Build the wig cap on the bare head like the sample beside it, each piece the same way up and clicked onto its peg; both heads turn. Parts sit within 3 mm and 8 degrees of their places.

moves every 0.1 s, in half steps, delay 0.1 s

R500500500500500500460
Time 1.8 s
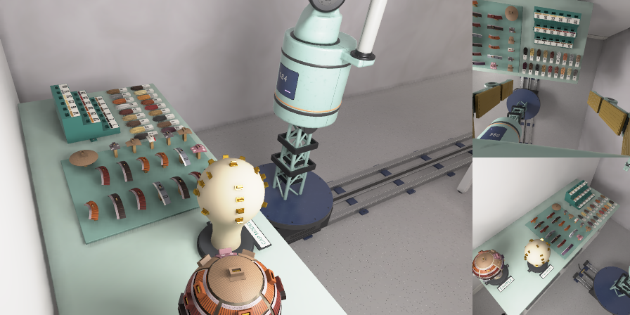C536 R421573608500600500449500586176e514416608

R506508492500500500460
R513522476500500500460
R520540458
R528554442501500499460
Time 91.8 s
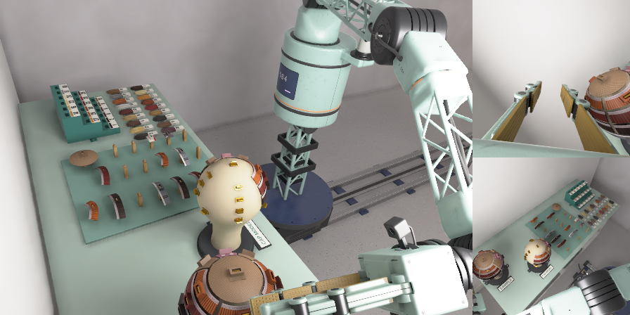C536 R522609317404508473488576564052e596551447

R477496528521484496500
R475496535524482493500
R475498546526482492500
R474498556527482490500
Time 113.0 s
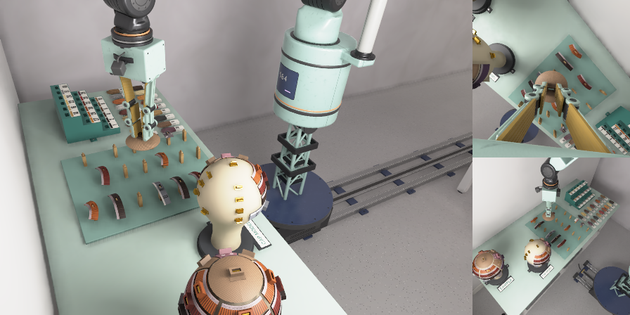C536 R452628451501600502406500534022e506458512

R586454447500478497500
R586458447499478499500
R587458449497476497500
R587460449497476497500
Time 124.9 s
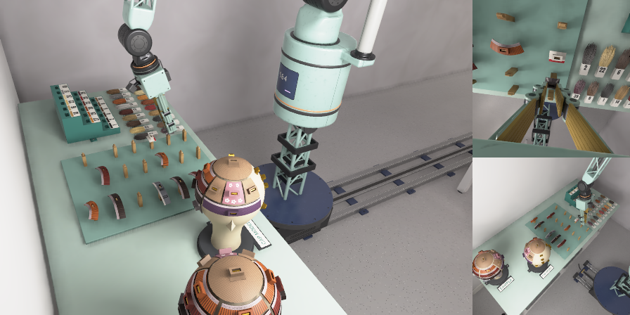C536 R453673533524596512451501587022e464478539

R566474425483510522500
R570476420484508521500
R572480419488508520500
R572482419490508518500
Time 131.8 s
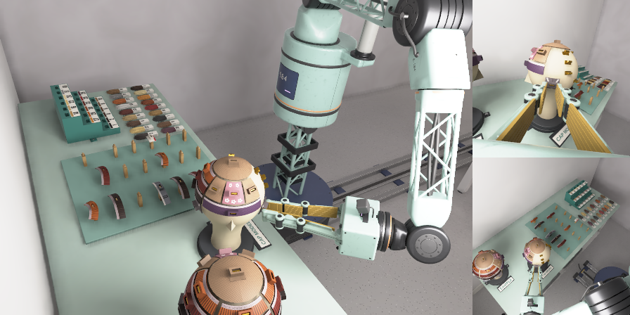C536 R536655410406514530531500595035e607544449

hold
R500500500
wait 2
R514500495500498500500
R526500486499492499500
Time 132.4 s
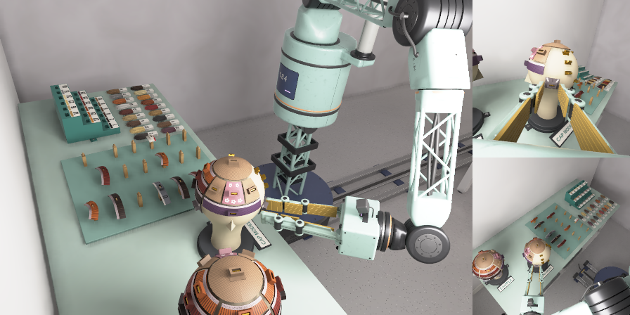C536 R536655410406515530530500595038e607544449

R529490478497482491500
R523476472495472486514
R519464471495466483500
R515460469495466480500
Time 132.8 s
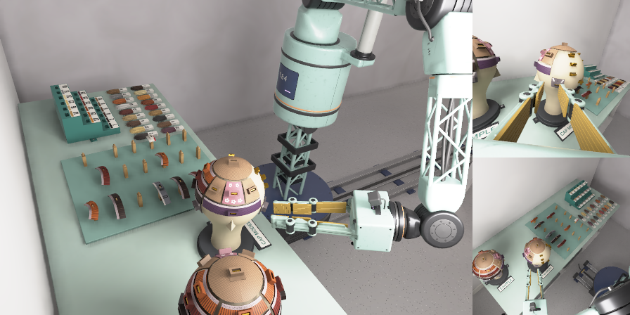C536 R542651404403522511512501599048e613530452

R508452468495468480500
R500444469496468479500
R489440469497468477500
R475436471496468476500
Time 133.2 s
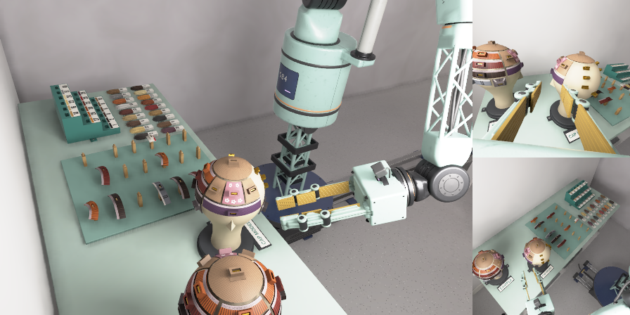C536 R542639397407535487487504599052e611504459

R459432475498468475500
R444428482499470476500
R428428489500470477500
R415436496502472476500
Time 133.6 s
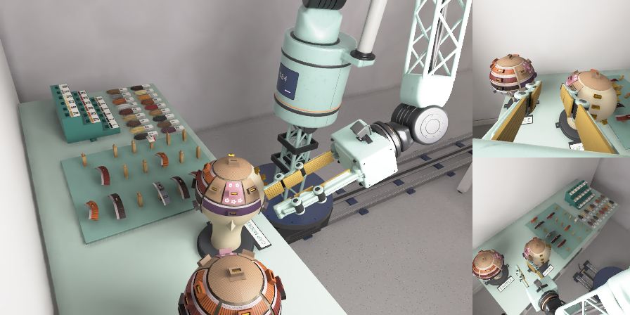C536 R531625393420549466466509593052e595476471

R404448507502476476500
R397462514503478477500
R394482523506480477500
R392498530507484479500
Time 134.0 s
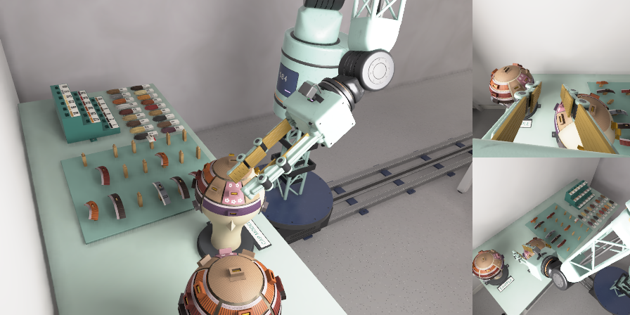C536 R510617396435561455452513587052e570458485

R393514534507486479500
R398528535507488479500
R399536537509490480500
R402540537509490480500
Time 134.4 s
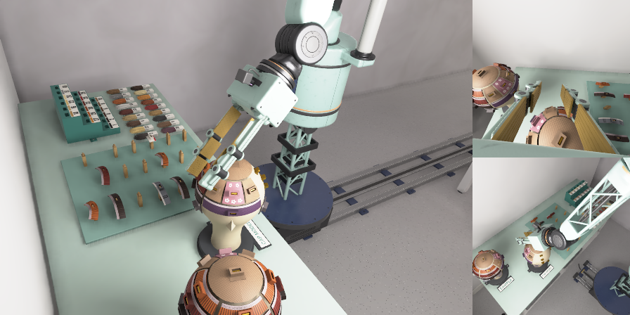C536 R488622403449573454447515583052e547455493

R405546537509492480500
R406546541509492480500
R409548538510492482500
R408552540510494482500
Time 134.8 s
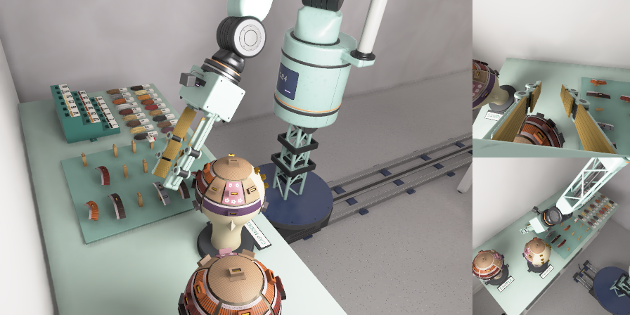C536 R468632412462582457444516581052e526459498

R409554538512496480500
R410554537512496480500
R412552536513496482500
R413552534513498482500
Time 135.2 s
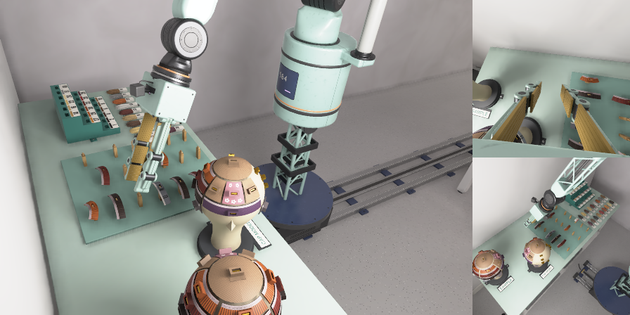C536 R448644420476590464444517581052e507468502

R413552534516500482500
R412556536519500482500
R412560536521502485500
R415562536524502485500
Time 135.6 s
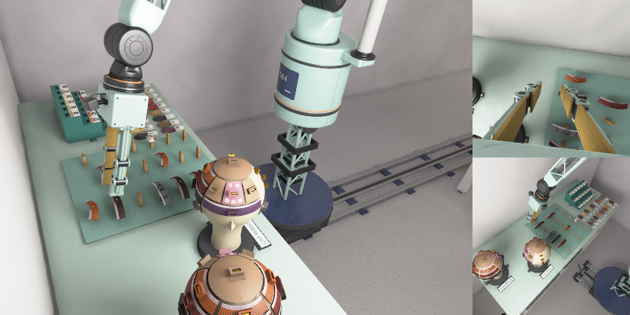C536 R429655427490597478446513583052e490484503

R422564531527504485500
R429564530527504488500
R453558521521504493500
R477546511516502499500
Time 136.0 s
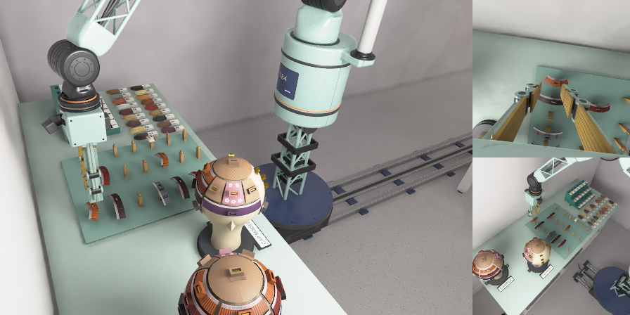C536 R415668434501600497449503586052e477507500

R494526503
hold
R501500499
hold
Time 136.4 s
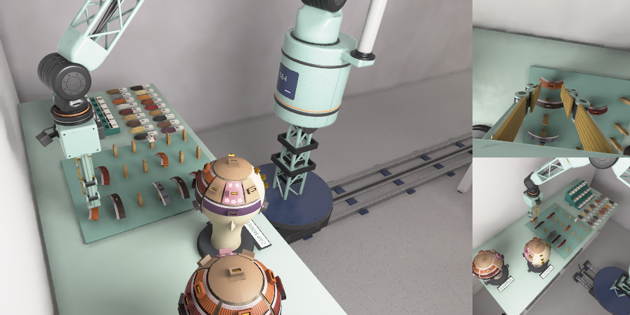C536 R414672434500600500449500586052e477511498

hold
hold
R501500499
hold
R503500500
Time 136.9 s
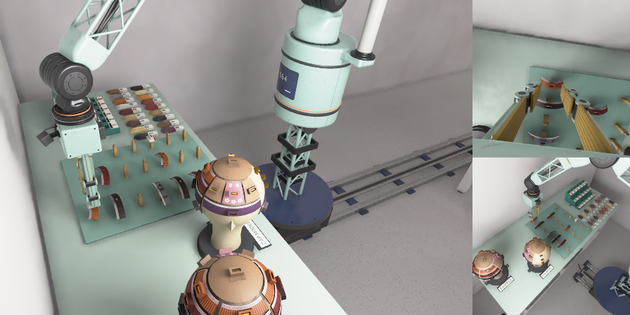C536 R414672434500600500449500586052e477511498

hold
hold
hold
R499518499
